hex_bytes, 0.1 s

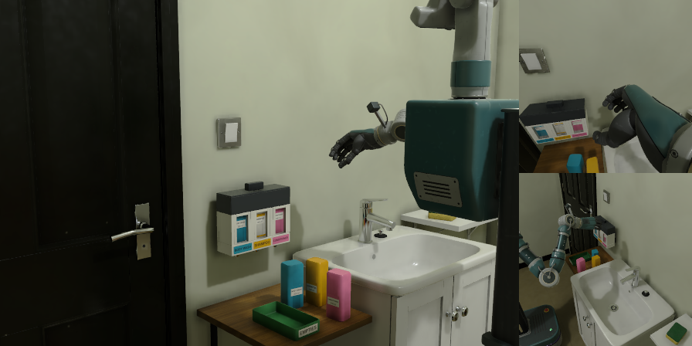R 228 207 1598, -68 73 6, -21 -27 94, 55, tips 15 12 125, 21 82 126, 4 82 125, -12 83 122, -27 85 109. Base. Camera 1384, 0 15 99, 100 1 0

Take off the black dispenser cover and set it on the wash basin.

8D58298D18477D47856EF800800800800800800800800800800800800800800800800800800
